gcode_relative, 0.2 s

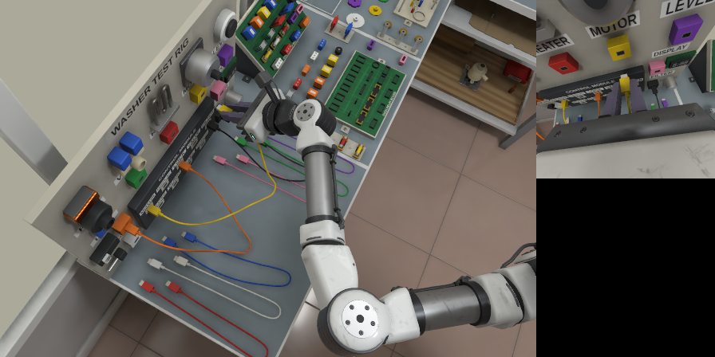R 899 107 268, 79 20 -58, 24 -97 0, 16. Camera 544 465 1095, 21 -34 -92, -72 -69 9

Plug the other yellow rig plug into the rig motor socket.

G91 G1 X20.7 Y3.0 Z9.2 A0.0 B0.4 C0.8 S0.0
